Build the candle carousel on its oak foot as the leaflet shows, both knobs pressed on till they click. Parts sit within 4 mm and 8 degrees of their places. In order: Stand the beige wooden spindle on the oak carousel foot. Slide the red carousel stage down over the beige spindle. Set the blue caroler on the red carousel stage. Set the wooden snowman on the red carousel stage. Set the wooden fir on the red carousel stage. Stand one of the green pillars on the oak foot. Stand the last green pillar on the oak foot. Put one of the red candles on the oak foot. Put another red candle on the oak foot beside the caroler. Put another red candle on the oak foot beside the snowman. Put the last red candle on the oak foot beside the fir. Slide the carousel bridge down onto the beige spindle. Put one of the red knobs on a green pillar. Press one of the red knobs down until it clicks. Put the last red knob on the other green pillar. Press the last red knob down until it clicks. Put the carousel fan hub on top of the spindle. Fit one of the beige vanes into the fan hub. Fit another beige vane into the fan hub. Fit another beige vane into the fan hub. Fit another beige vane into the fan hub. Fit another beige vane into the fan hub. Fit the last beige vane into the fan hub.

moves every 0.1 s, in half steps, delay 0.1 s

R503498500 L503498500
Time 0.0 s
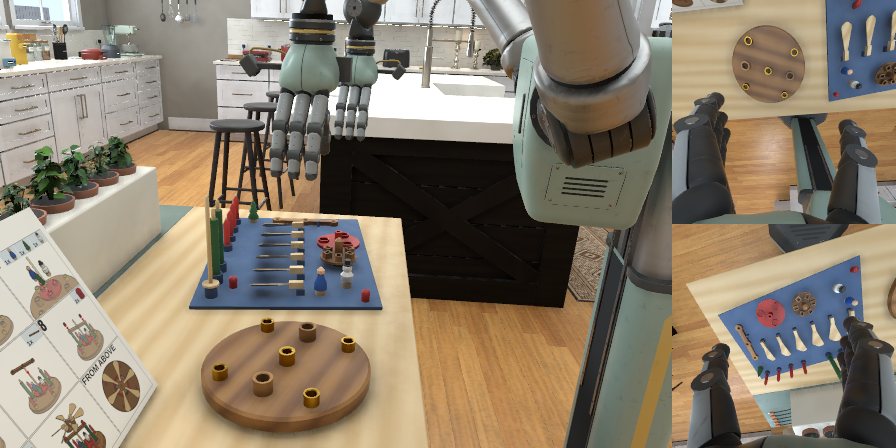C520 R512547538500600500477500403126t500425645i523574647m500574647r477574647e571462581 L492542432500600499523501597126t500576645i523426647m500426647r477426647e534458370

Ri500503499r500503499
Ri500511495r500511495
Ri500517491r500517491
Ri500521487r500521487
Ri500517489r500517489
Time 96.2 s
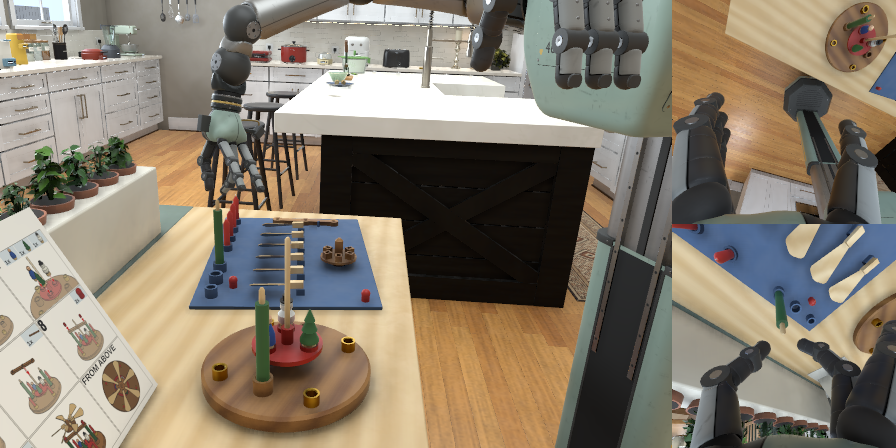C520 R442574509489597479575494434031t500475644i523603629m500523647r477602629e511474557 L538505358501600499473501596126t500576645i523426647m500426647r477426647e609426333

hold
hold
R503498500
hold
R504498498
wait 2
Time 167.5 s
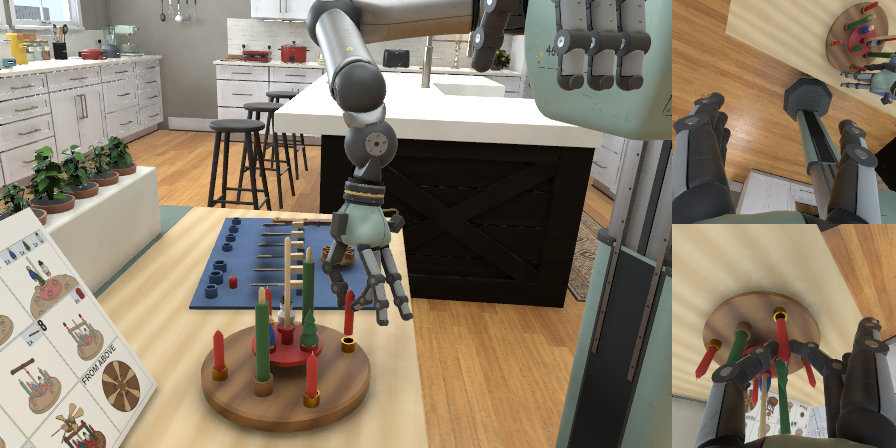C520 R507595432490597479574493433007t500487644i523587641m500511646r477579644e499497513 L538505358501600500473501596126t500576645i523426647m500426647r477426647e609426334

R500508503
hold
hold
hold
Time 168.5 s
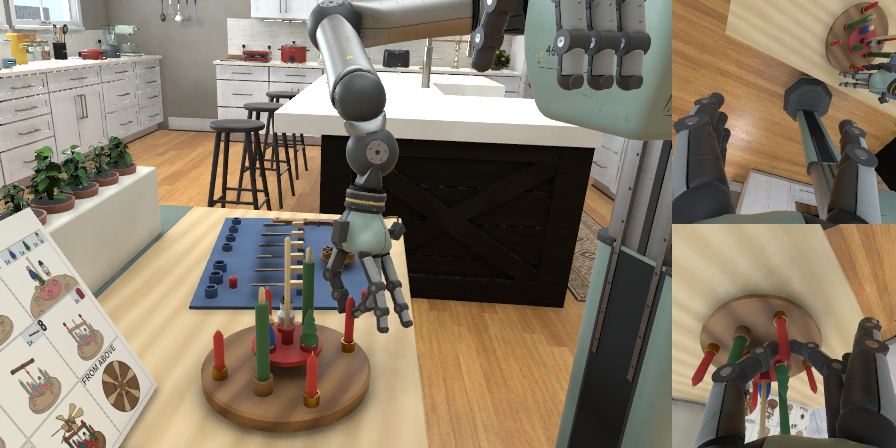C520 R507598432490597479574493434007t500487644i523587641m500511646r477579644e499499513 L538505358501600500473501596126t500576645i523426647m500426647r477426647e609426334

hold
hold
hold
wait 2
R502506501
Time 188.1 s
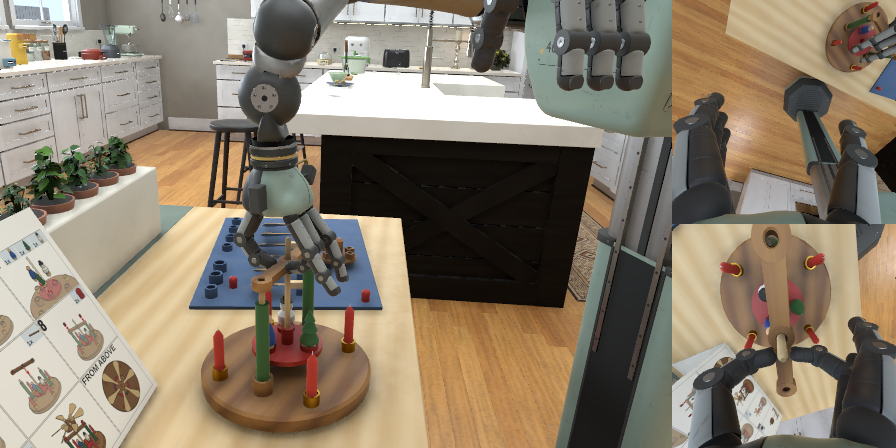C520 R483577416506600498593493463012t500483628i523578645m500513630r477584643e503478482 L538505358501600500473501596126t500576645i523426647m500426647r477426647e609426333

R503510502
hold
hold
R500498503
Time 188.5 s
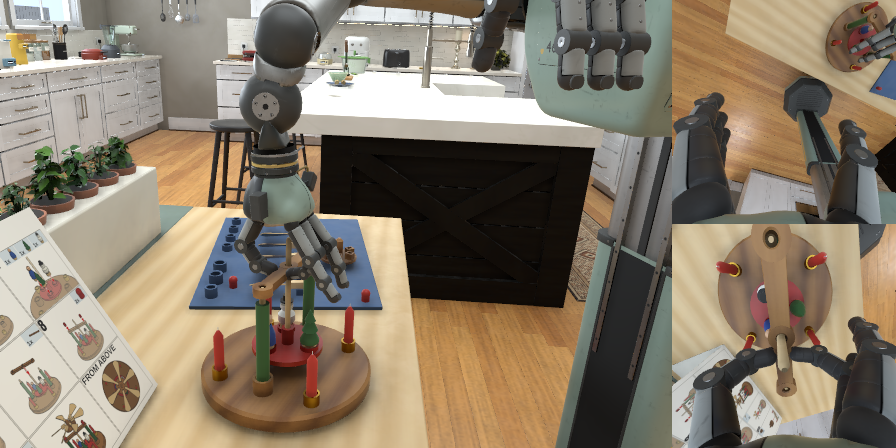C520 R483579416506600498593493463012t500483628i523578645m500513630r477584643e503479481 L538505358501600500473501596126t500576645i523426647m500426647r477426647e609426333

hold
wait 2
R500506503500498500500
R499514504
R500516503
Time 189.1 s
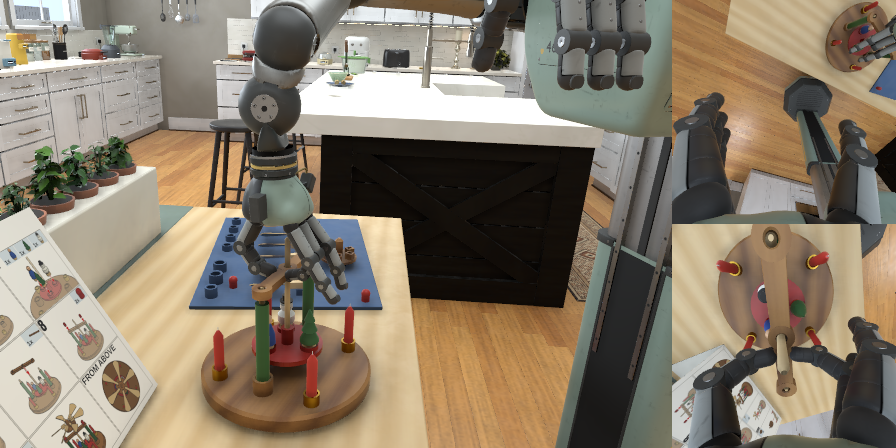C520 R483581416506600499593493464012t500483628i523578645m500513630r477584643e503479481 L539505358501600500473501596126t500576645i523426647m500426647r477426647e609426333

R500510503t500506497m500490495r500504498
R502504504t500502499m500496499r500501499
Rt500499500m500500501r500499500
R503500502m500501500r500499501
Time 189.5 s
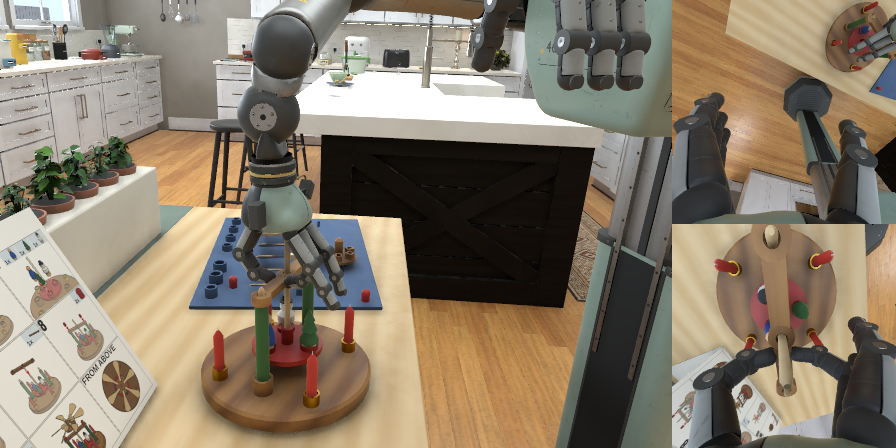C520 R483582416506600499593494464013t500483628i523578645m500514630r477585642e503481481 L539505358501600500473501596126t500576645i523426647m500426647r477426647e609426333

Rt500499500r500497502
Rt500499500m500501499
Rt500497500i500504498m500503499r500503498
Rt500494501i500511494m500506500r500510494
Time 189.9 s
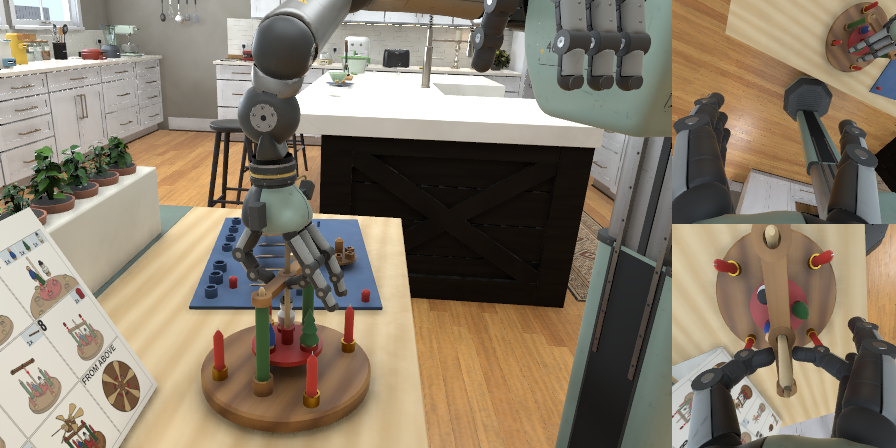C520 R483583416506600499593493464016t500482628i523578645m500516631r477583644e503481481 L538505358501600500473501596126t500576645i523426647m500426647r477426647e609426333

Rt500495500i500517491
Rt500498500i500516490m500503500r500510493
Ri500513491r500508494
Ri500505495r500508494
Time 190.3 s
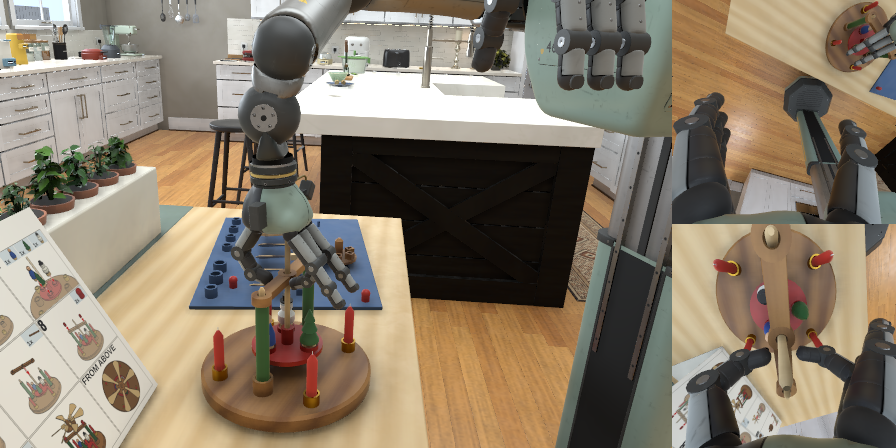C520 R483583416506600499593494464026t500477628i523596635m500521630r477593637e503481481 L539505358501600500473501596126t500576645i523426647m500426647r477426647e609426333

Rr500507494
Ri500504496r500505495
Rr500503497
R502496504t500498500i500503498m500502500r500504496
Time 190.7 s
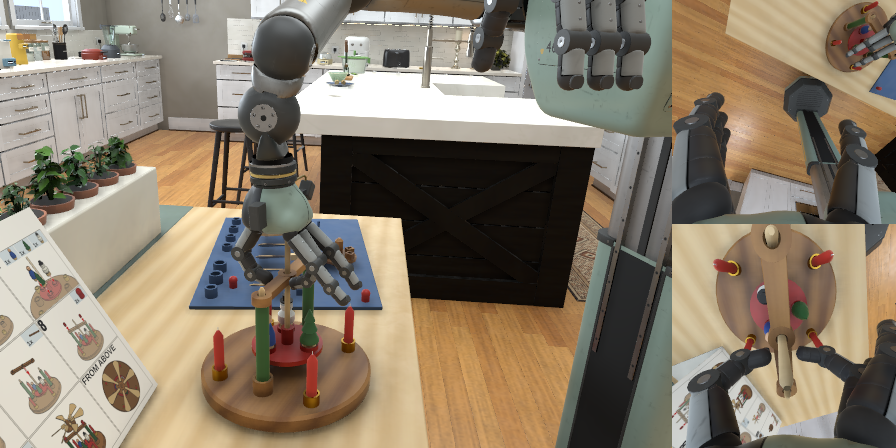C520 R483583416506600499593493464025t500478628i523600631m500521630r477599633e503481481 L538505358501600500473501596126t500576645i523426647m500426647r477426647e609426333

R502484504t500497500i500502499m500503500r500502498
R500470503
R502460501
R500454503
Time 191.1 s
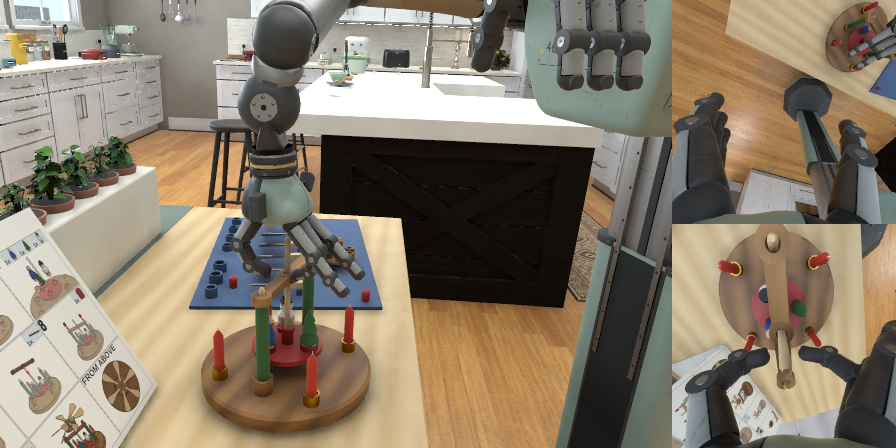C520 R483579416506600498593494464030t500475628i523603629m500523630r477597634e503479481 L538505358501600500473501596126t500576645i523426647m500426647r477426647e609426333

R502464504r500503498
R502476504
R503490502r500504497
Rr500504496
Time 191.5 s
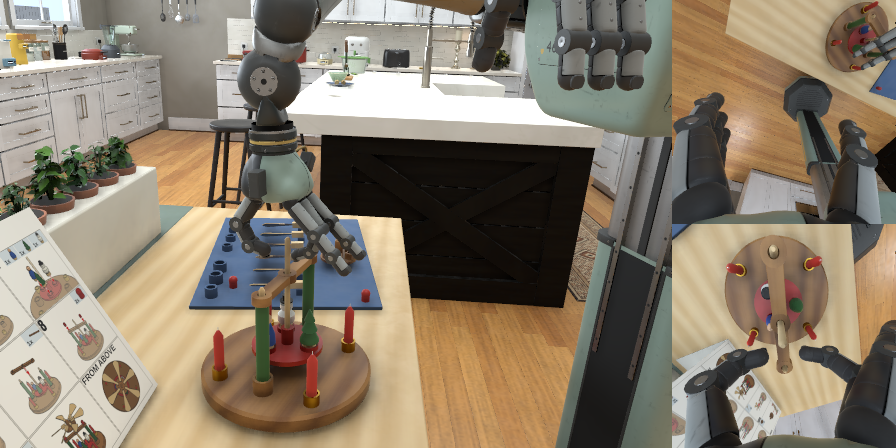C520 R483572416506600498593494464031t500475628i523603629m500524630r477599632e503475482 L539505358501600500473501596126t500576645i523426647m500426647r477426647e609426333

hold
Rr500503497
Rt500500501m500500501
Rt500495507m500506506
Rt500482515m500521515
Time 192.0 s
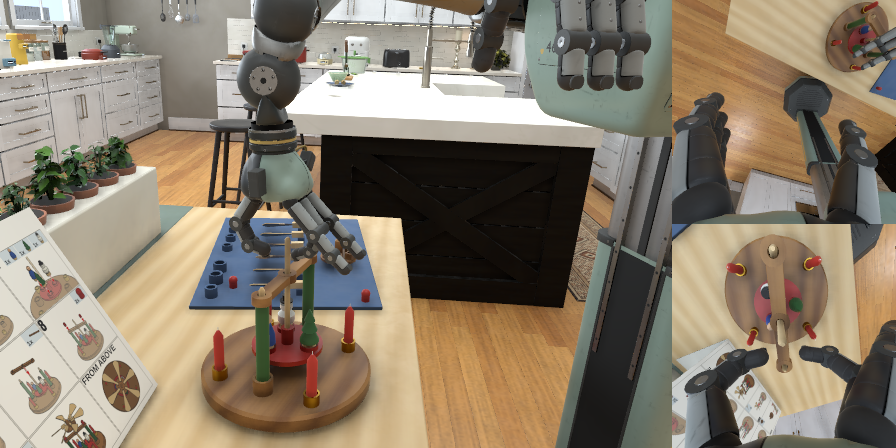C520 R483572416506600499593493464032t500474629i523603629m500524631r477600632e503475482 L538505358501600500473501596126t500576645i523426647m500426647r477426647e609426333

Rt500463517m500539516r500504496
Rt500459511m500542509r500503498
Rm500529502
Rt500480498m500514498
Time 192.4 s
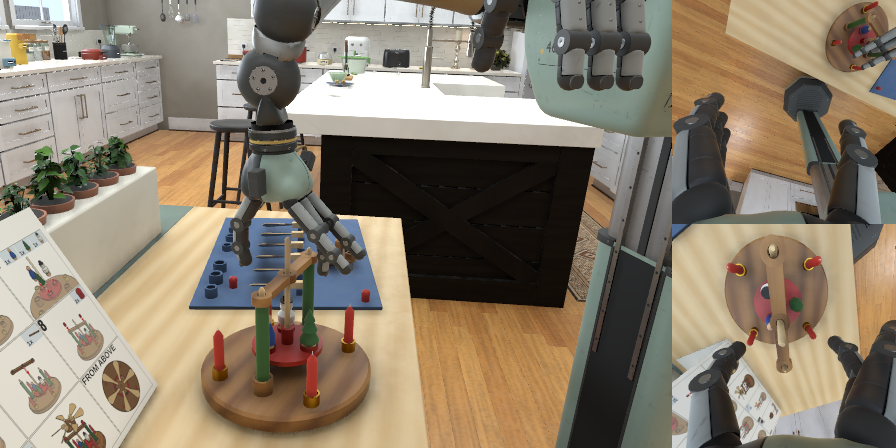C520 R483572416506600499593493464109t500438647i523603629m500565648r477601631e503475482 L538505358501600500473501596126t500576645i523426647m500426647r477426647e609426333

Rm500505499
hold
R502494504
R504480511e502482501
